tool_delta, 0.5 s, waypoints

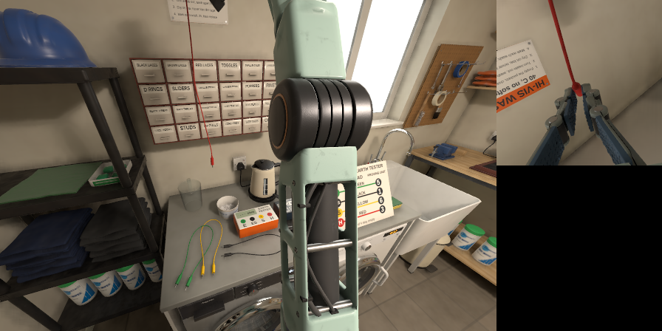R -174 -231 632, -77 -17 62, -63 0 -78, 11. Base. Camera 1603, 0 50 87, 100 0 0

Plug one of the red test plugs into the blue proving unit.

R500500500500500500489 B500500500
